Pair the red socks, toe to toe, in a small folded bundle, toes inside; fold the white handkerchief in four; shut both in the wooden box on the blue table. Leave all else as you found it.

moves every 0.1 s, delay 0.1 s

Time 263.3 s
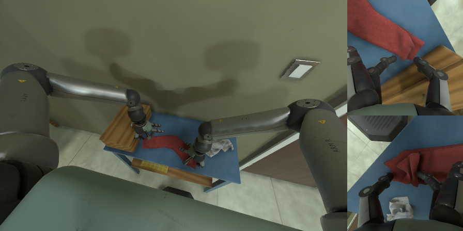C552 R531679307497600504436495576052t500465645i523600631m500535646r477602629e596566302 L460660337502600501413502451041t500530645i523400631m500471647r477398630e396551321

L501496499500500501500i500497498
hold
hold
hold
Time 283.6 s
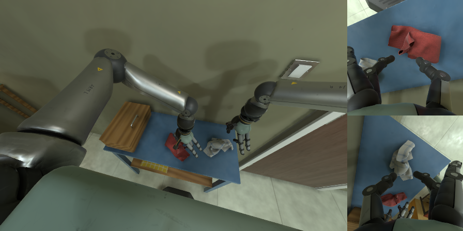C552 R581645329500600500537500407036t500472645i523595635m500526646r477602630e623534281 L515657324500600500419500559047t500533645i523397629m500469646r477398630e452546336

L504483500500513500500t500495500m500505500
L509491501500525501500t500498500m500501500
L512494502500531501500t500493499i500502502m500510498r500501501
L512494502500532500500t500499500i500500501m500501500r500499500e514490497
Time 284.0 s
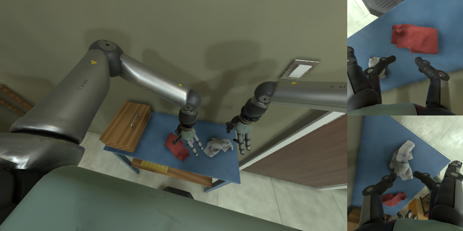C552 R581645330500600500537500407036t500472645i523595635m500526646r477602630e623534281 L518650324500600500436499577041t500530645i523397629m500472646r477398629e455542335

L512495502500531500500t500497499m500504499e515487496
L512494502500532500500t500499500m500498501
L512494502500532500500
L511494502500532499500i500498498r500499499
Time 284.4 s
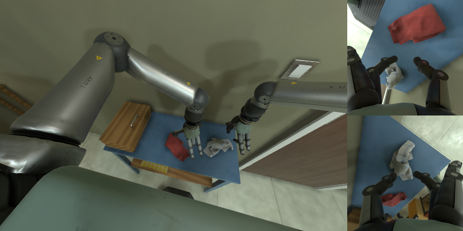C552 R581645329500600500537500407036t500472645i523595635m500526646r477602630e623534281 L523648326499600500479500598035t500528644i523399631m500475646r477398630e461537334

L511495502500532499500
L512494503500531500500
L512494502500531500500
L510495501500529500500e513489494
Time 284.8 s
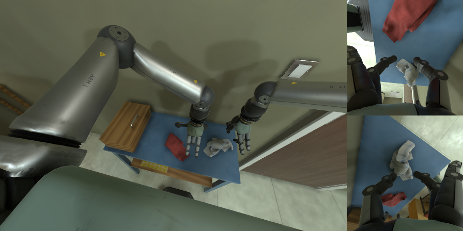C552 R581645329500600500537500407036t500472645i523595635m500526646r477602630e623534281 L529646327500600500526500597036t500527645i523399631m500474647r477399630e467533332

L506496501500519500500
hold
hold
hold
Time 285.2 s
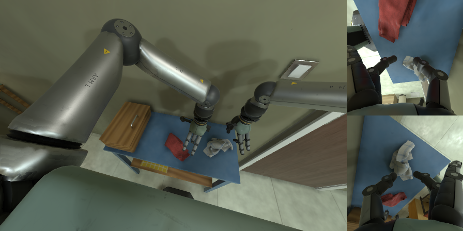C552 R581645330500600500537500407036t500472645i523595635m500526646r477602630e622534281 L531645328499600500547500588036t500527645i523399631m500474647r477399630e469531331

hold
hold
L498499499
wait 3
R496515497 Lt500502500m500498500
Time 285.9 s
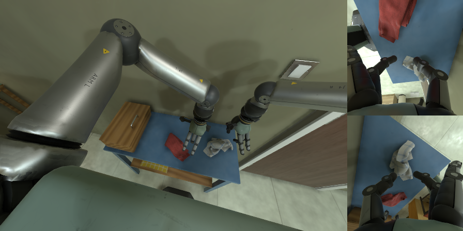C552 R581645329500600500537500407036t500472645i523595635m500526646r477602630e623534281 L531645328500600500547500588036t500527645i523399631m500474647r477399630e469531331

R494530495
R494534495e500529507
R496529496e500529505
R497525496
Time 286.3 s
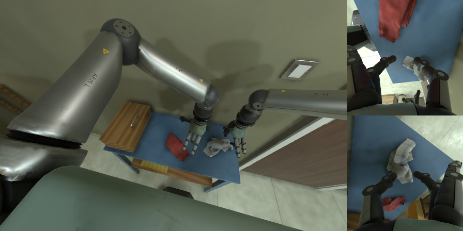C552 R579657328500600500537500407036t500472645i523595635m500526646r477602630e622544283 L531645328500600500547500588039t500529645i523399631m500472647r477399630e469531330

R497521497
R498518498e500518502
R499514499e501520500
R499509499
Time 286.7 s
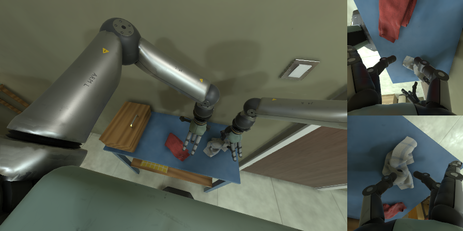C552 R579666327500600500537500407036t500472645i523595635m500526646r477602630e622552284 L531645328500600500547500588039t500529645i523399631m500472647r477399630e469531331

R499502500
hold
Rt500502500i500507494m500499500
Rt500505500m500496500
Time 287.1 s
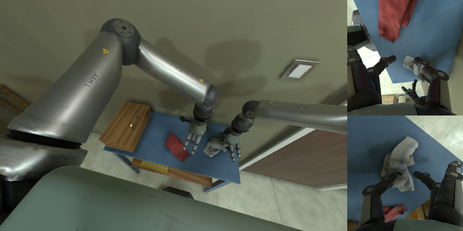C552 R579667327500600500537500407036t500473645i523596635m500526646r477602630e622553284 L531645328500600500547500588039t500529645i523399631m500472647r477399630e469531331

hold
Rt500505500m500496500
Rt500505500m500496500
Rt500505500m500496500
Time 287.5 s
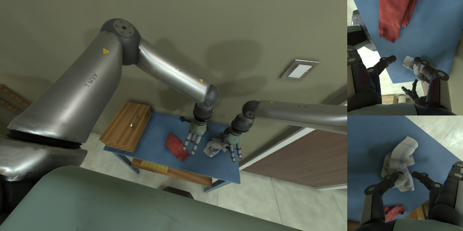C552 R579667327500600500537500407026t500478645i523600631m500521646r477602630e622553284 L531645328500600500547500588039t500529645i523399631m500472647r477399630e469531330

R499499499t500505500m500496500
Rt500505500m500496500
Rt500505500m500496500
Rt500505500m500496500
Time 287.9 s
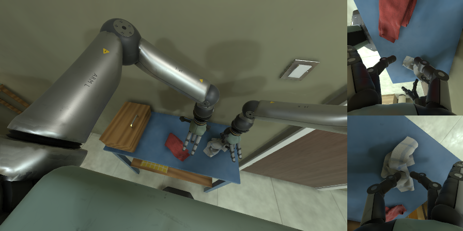C552 R579667327500600500537500407016t500483645i523600631m500517646r477602630e622553284 L531645328500600500547500588039t500529645i523399631m500472647r477399630e469531330

Rt500505500m500496500
Rt500505500m500496500
Rt500505500m500496500
Rt500505500m500496500
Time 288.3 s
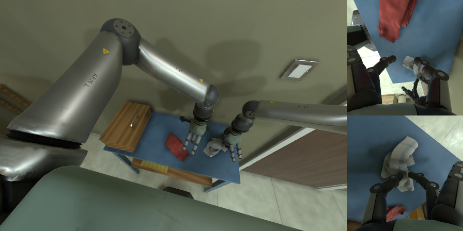C552 R579667327500600500537500407006t500489645i523600631m500512646r477602630e622553284 L531645328500600500547500588039t500529645i523399631m500472647r477399630e469531330

Rt500505500m500496500
Rt500505500m500496500
Rt500505500m500496500
Rt500505500m500495500
Rt500506499m500494499
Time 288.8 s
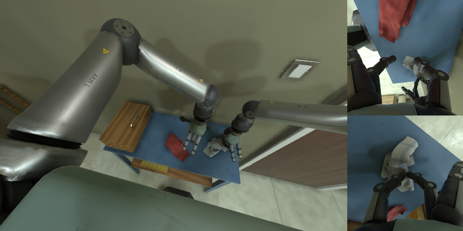C552 R579667327500600500537500407000t500493646i523601631m500510648r477602630e622553284 L531645328500600500547500588039t500529645i523399631m500472647r477399630e469531330

Rt500506497m500492496
Rt500516492i500499500m500477488r500498501
Rt500524486i500496503m500464478r500495504
R499497499t500527484i500494505m500460474r500493506 L500499499
R502487497i500495504m500461474r500494505 L508499499
